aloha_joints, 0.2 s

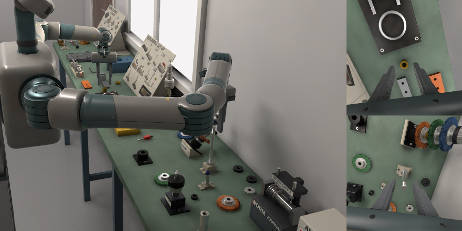R joints 92 31 -83 88 91 -98 -38, 665 -170 1027, 0 0 -100, 100 9 0, 44. L joints 93 86 -102 84 -89 81 -102, 464 717 904, 0 0 -100, -99 17 0, 48. Torso joints 706. Base. Camera -14 -1385 1730, 35 83 -43, 93 -37 5
[1.627, 1.507, -1.785, 1.458, -1.553, 1.410, -1.788, 0.38, 1.605, 0.546, -1.443, 1.539, 1.594, -1.713, -0.668, 0.35, 0.706, 0.000, 0.000, 0.000]

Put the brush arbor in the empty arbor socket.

[1.625, 1.507, -1.786, 1.458, -1.553, 1.408, -1.789, 0.38, 1.557, 0.552, -1.472, 1.554, 1.556, -1.659, -0.665, 0.35, 0.707, 0.000, 0.000, 0.000]
